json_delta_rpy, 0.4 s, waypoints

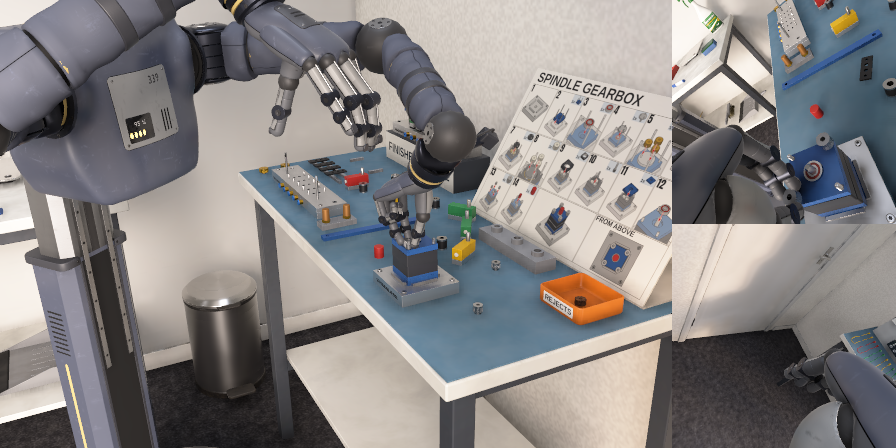R 560 -183 383, 0 0 -100, 100 0 0, 96, tips 15 -12 123, 21 106 124, 4 106 125, -13 107 122, -28 104 102. L 504 161 109, -1 0 -100, 91 -41 -1, 8, tips 16 -34 125, 24 -58 126, 7 -57 125, -10 -43 56, -22 -42 51. Base. Camera 939 -806 575, -47 80 -38, 87 49 -5

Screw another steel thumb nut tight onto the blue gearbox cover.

{"right": {"position": {"x": -0.9, "y": -0.5, "z": 0.3}}, "left": {"position": {"x": 0.2, "y": 1.0, "z": 3.7}, "rotation": {"roll": 0.3, "pitch": -0.4, "yaw": 30.8}, "grip": 0.17, "thumb": {"thumb_x": -0.2, "thumb_y": 3.8, "thumb_z": 0.2}, "index": {"index_x": -1.0, "index_y": -4.6, "index_z": 0.2}, "middle": {"middle_x": 0.0, "middle_y": -4.5, "middle_z": 0.2}, "ring": {"ring_x": -0.1, "ring_y": -0.2, "ring_z": -0.4}, "little": {"little_x": 0.4, "little_y": 0.0, "little_z": 0.1}}, "base": {"forward": 0.0, "left": -0.2, "turn_left": 0.0}}
